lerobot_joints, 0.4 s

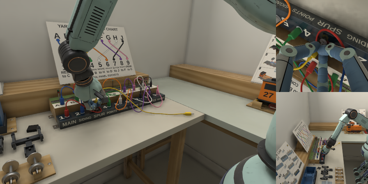R joints -25 41 100 -67 37 7, 546 132 55, 42 -36 -83, 31 92 -25, 0, tips 0 -12 145, 0 -1 141, -8 7 145. Torso joints 271. Base. Camera -39 349 326, 76 -56 -33, -58 -81 4
{"j1.pos": -25.4, "j2.pos": 40.7, "j3.pos": 100.1, "j4.pos": -67.4, "j5.pos": 37.1, "j6.pos": 6.8, "grip.pos": 0, "thumb_x.pos": 0.0, "thumb_y.pos": -11.8, "thumb_z.pos": 145.5, "index_x.pos": -0.2, "index_y.pos": -0.5, "index_z.pos": 141.5, "middle_x.pos": -8.3, "middle_y.pos": 7.3, "middle_z.pos": 145.2, "t1.pos": 271.0, "forward.pos": 0.0, "left.pos": 0.0, "turn_left.pos": 0.0}

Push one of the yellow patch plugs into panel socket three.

{"j1.pos": -25.3, "j2.pos": 40.9, "j3.pos": 100.1, "j4.pos": -67.5, "j5.pos": 37.0, "j6.pos": 7.0, "grip.pos": 0, "thumb_x.pos": 0.0, "thumb_y.pos": -9.8, "thumb_z.pos": 144.5, "index_x.pos": 1.8, "index_y.pos": 1.5, "index_z.pos": 143.5, "middle_x.pos": -5.4, "middle_y.pos": 3.2, "middle_z.pos": 143.2, "t1.pos": 271.0, "forward.pos": 0.0, "left.pos": 0.0, "turn_left.pos": 0.0}
